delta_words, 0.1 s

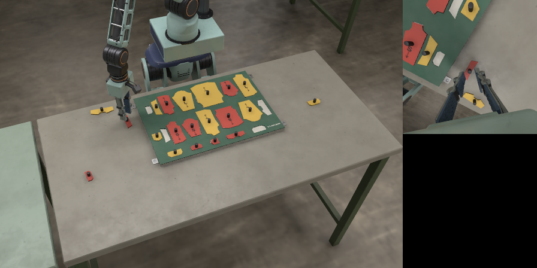R -277 1180 1132, 0 100 0, -34 0 -94, 30. Base. Camera 1222, 1 76 66, 100 -2 0

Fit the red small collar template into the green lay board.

R right 1 down 12 open 1
